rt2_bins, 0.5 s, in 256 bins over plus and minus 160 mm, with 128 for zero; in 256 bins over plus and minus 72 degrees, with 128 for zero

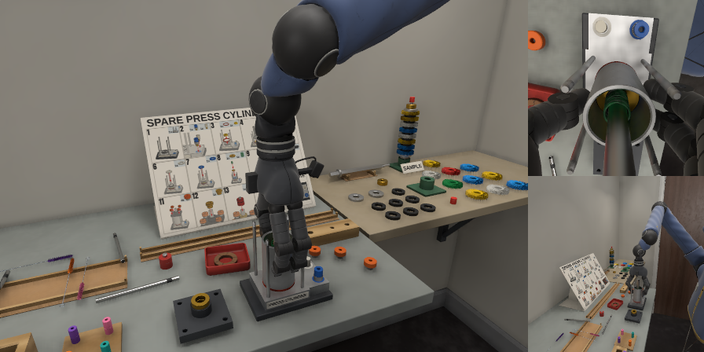R 520 95 892, 0 0 -100, -100 4 0, 48, tips 0 -36 176, 15 36 178, -15 35 178. Base. Camera 56 308 1234, 86 -36 -36, -39 -92 -2

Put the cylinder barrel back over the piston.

0 128 128 128 128 128 128 160 128 107 132 128 147 132 128 145 131 128 128 128
